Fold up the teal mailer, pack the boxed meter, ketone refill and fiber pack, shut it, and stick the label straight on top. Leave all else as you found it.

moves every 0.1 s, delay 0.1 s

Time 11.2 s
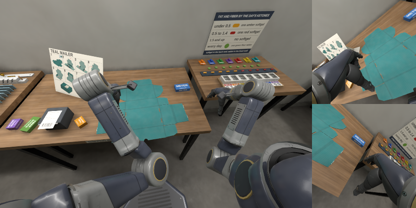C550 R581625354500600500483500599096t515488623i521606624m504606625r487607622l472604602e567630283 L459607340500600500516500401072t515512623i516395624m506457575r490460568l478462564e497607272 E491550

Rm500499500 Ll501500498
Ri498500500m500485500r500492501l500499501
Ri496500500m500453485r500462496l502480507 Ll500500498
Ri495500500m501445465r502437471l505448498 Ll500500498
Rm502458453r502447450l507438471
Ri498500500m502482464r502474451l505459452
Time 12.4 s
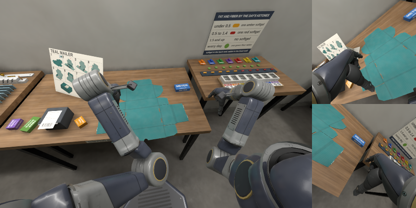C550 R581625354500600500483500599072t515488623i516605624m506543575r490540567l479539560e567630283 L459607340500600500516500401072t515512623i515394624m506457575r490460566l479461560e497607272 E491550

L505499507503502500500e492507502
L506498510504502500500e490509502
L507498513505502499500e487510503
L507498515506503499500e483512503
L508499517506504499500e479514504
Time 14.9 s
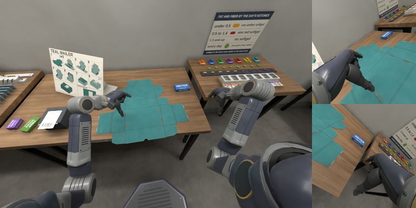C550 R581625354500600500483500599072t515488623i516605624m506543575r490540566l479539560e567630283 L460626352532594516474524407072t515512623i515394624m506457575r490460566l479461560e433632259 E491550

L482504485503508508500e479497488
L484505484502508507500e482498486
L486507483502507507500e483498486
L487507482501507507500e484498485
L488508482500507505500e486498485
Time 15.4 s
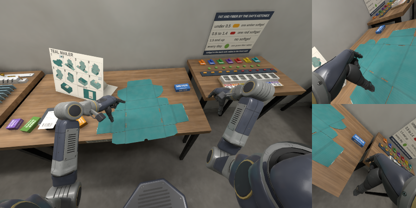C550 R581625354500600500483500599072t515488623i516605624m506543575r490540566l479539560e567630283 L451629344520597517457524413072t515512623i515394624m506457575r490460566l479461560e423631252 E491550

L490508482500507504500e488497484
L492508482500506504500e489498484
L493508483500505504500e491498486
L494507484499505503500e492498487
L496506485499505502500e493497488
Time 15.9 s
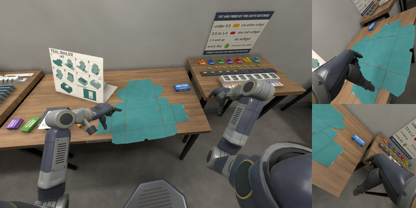C550 R581625354500600500483500599072t515488623i516605624m506543575r490540566l479539560e567630283 L445634335513598516445520419072t515512623i515394624m506457575r490460566l479461560e418630243 E491550

L497506486500505501500e495498488
L497506487500504501500e496498489
L498505489499503501500e496498491
L499503491499502501500e497498494
L500502493500502500500e498499495
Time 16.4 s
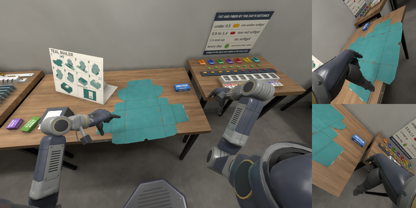C550 R581625354500600500483500599072t515488623i516605624m506543575r490540566l479539560e567630283 L443637328511598514439518423072t515512623i515394624m506457575r490460566l479461560e415630236 E491550

L500502494500502500500e498499496
L499501496
hold
hold
L500500499
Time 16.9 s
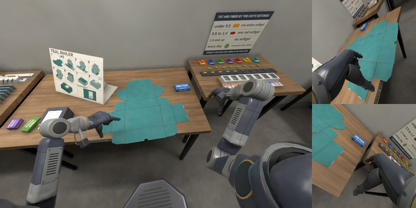C550 R581625354500600500483500599072t515488623i516605624m506543575r490540566l479539560e567630283 L443638326511598513436517425072t515512623i515394624m506457575r490460566l479461560e415629234 E491550

hold
hold
hold
hold
L500499498
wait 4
R498499500501498499500
R495498502502496499500e504500498
R492497503502494498500e507500497
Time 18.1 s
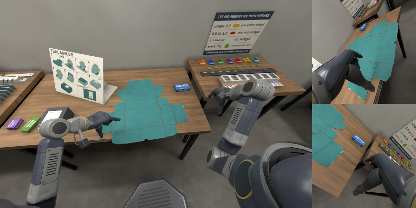C550 R581625354500600500482500598072t515488623i516605624m506543575r490540566l479539560e567630283 L443638325511598513436517425072t515512623i515394624m506457575r490460566l479461560e415629234 E491550

R489497504503492497500e508500496
R485498504504490497500e509500494
R481499504504488497500e510500492
R477500503504486497500e511500491
R473503501504485498500e512500490
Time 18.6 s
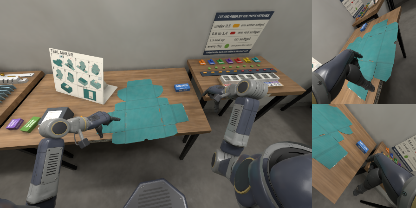C550 R574624357505600506466496594072t515488623i515605624m506543575r490540566l479539560e572630280 L443638325511598513436517425072t515512623i515394624m506457575r490460566l479461560e415629234 E491550

R470505499504484499500e513501489
R468507496503484499500e513500488
R467509492502483500500e512499487
R465511489502483502500e511499487
R465513486501484504500e511500487
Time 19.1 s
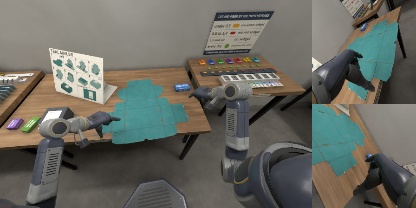C550 R559627357505599514442492581072t515488623i515606624m506543575r490540566l479539560e579630274 L443638325511598513436517425072t515512623i515394624m506457575r490460566l479461560e415629234 E491550

R466513483499485504500e510499487
R468513482499487504500e509498488
R470512481499488505500e508499488
R473510481498489506500e506499490
R477508482498491505500e505499492
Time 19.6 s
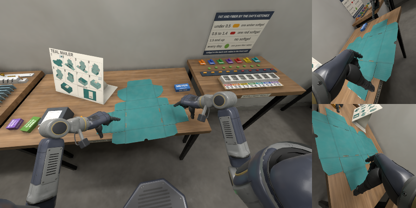C550 R539635348494599514421487560072t515488623i515606624m506543575r490540566l479539560e584629267 L443638325511598513436517425072t515512623i515394624m506457575r490460566l479461560e415629234 E491550

R482507485498493504500e504499493
R487505488498495503500e503499495
R491503492499497502500e502499497
R496501495e502500499
R499500498500499501500
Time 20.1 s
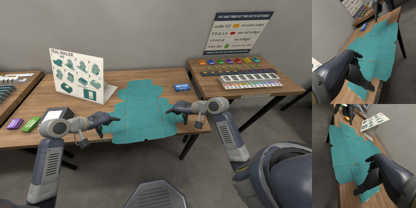C550 R529638341486599509415483550072t515488623i515606624m506543575r490540566l479539560e586629263 L443638325511598513436517425072t515512623i515394624m506457575r490460566l479461560e415629234 E491550

hold
hold
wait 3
R501499498
hold
hold
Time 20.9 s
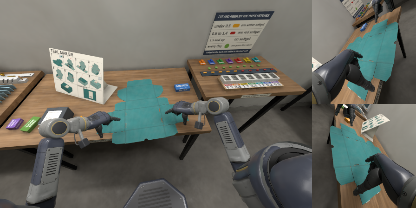C550 R529638340485598509415482549072t515488623i515606624m506543575r490540566l479539560e586629263 L443638325511598513436517425072t515512623i515394624m506457575r490460566l479461560e415629234 E491550

hold
R500508499t500507502i500493502 L500508499t500493502i500507502
R500517499t500512501i500489501 L500517499t500488501i500511501
R499522499t500511501i500489501 L501522499t500489501i500511501
R500523499t500510499i500488495 L501523499t500490499i500512495
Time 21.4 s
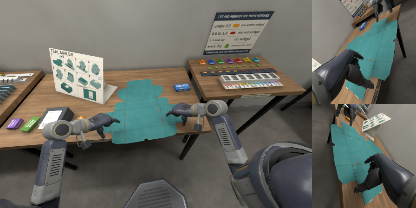C550 R529643340485598509415482549058t515497625i516596626m506543575r490540566l479539560e584630261 L443643325511598513436517425058t515503625i516404626m506457575r490460566l479461560e418631233 E491550

R500521499t500509495i500488488 L500521500t500491494i500512488
R500517499t500511488i501487483 L500516499t500489488i501513483
R500509499500501500500t500512484i500492487 L500509499t500489484i500508487
Rt500506490 L500503499t500495491
Rt500505493 Lt500495493
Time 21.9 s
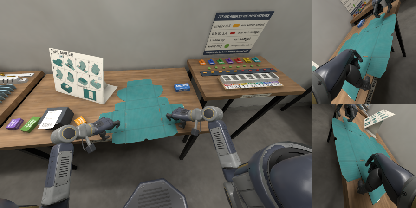C550 R529652340485598509415482550031t516514611i516578608m506543575r490540566l479539560e577633256 L443652326511598513436517425032t516487611i516422608m506457575r490460566l479461560e426633230 E491550

Rt500504498i500497499m500500499l500500499 Lt500495498i501504499m500500499r500500499l500499499
R500501499t500502498i500499500l500499500 L500500499t500498497i500501500r501500500l500500499
R500507500t500502500i500496499l500500499 L500506500t500498500i501504499r500500499
R499513501t501499499i500501500l500500501 L499513501t500501499i499498500r500500501
R499515500m500500501 L500515501m500500501e503500498
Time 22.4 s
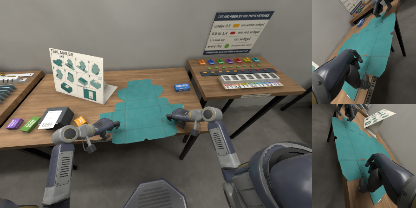C550 R529654340485598509415482550026t516518608i516575607m506543574r490540566l479539559e577633255 L443654326511598513436517425027t516482607i517426607m506457574r490460565l478461559e426634230 E491550

R500514500t500499499 L500514500e503500498
R500511499 L500511499e505501499
R501508499 L500508499e505502500
R500508500 L500508500
R500508501t501498501 Lt502502501
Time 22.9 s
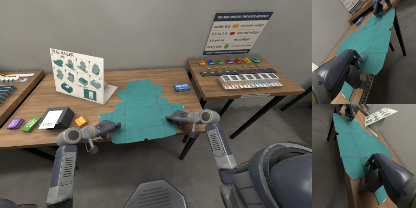C550 R529659341485598509415482550026t515519606i516577607m506543575r490540566l479539560e573634255 L443659327511598514436518425027t514482606i516423607m506457575r490460566l478461559e428634230 E491550

Rt502497501
hold
R499507501t502496501 L501507501t503503501
R495505500 L506504502
R490502499 L511502502
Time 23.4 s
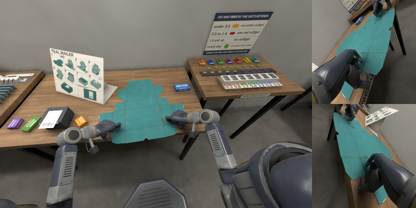C550 R528659341486599509415483550027t515518606i516577607m506543575r490540566l479539560e574634255 L443659327510599513437517425027t515482606i516423607m506457575r490460566l478461559e428634230 E491550

R491502499t503496501 L510502502t504503501
R495502500t504498501 L505502500
R496500499e502499500 L504499500t504500500
R497497499t505500500e502499500 L504496500t505500500
R497493499500501502500t505501500e499499500 L504492500501499498500t505499499
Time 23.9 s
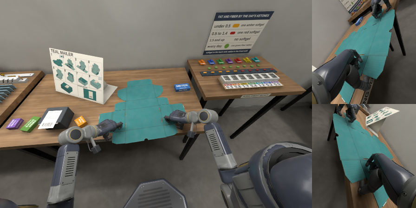C550 R527658340486599509415484550031t514514608i516577607m506543575r490540566l479539560e574634254 L445658327510599513436516425031t515486608i516423607m506457575r490460566l478461559e429634230 E491550

R496488498t505502499e499499500 L505488499t504498499
R494485497501501502500t505503498e500499501 L507485499501499498500t504497498
R491483497501502502500t505504498e500500502 L509483500501498498500t504496498
R487481496501502503500t505504498 L513482501502498498500
R483481496501502503500t505505498 L517481502502498498500t504496498
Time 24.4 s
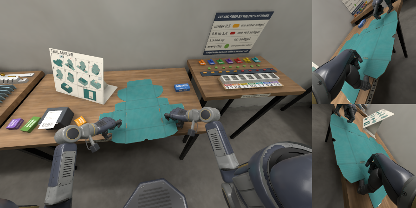C550 R526651341485598511417481552031t515514608i516577607m506543575r490540566l479539560e575634255 L446651327511598515438519424031t515485607i516423607m506457575r490460566l478461559e427634231 E491550

R478482496500502503500 L522482503502498498500
R473485496500503503500t506504498 L525485504502497498500
R470490496501503503500 L529490506502497497500t504498499
R468495496501503503500 L531494507502497498500t504500500
R467501496502504502500t502498500 L532500507502497498500t502502500
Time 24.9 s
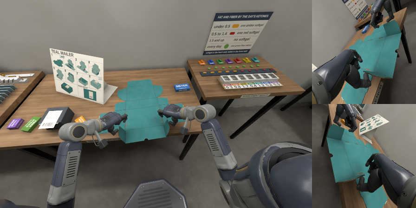C550 R514641339481597513420477555024t519521605i516577607m506543575r490540566l479539560e575634259 L457641329514597519442523422025t519480605i516423607m506457575r490460566l478461559e427634234 E491550

R468505496502504502500t500496501 L532505507502496498500t500503501
R472512496502503503500e473506484 L528512505502496498500t499504501e528506493
R476515496502503503500t498496501e475504480 L525516504503497498500t498503501e521503489
R482517497503504502500t498497501e495500486 L517518503503497499500t498503501e503499488
R488521498502503502500t497498500e520496495 L511522501503497499500t498502500e485496489
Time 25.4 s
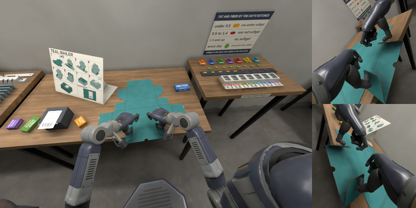C550 R499647336478596517424472560028t519517606i516577607m506543575r490540566l479539560e563637253 L472647332515596523448527419028t519483606i516423607m506457575r490460566l478461559e437636232 E491550

R495523498501503502500e533493502 L505523500502497499500t498501500e472493490
R499521498501502502500t498499500e533492504 L502521499502497499500e469492494
R501513499t498499500e522494503 L500513499e479494497
R501504499 L499503499t499500500
R505494501499498499500 L496494499499502500500t499502500
